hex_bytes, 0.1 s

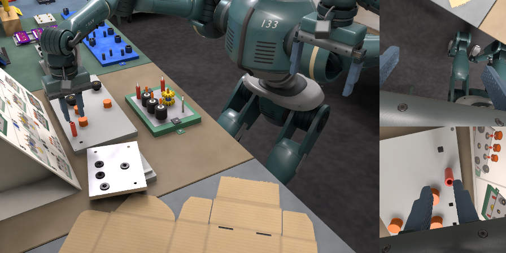R -310 571 823, 0 100 1, -85 0 -53, 28. L 269 374 669, 0 100 0, -70 0 71, 110. Base. Camera 657, 0 60 80, 100 0 0

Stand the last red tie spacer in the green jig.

80B81B8007FD80181EBF1800800800800800800000800800800
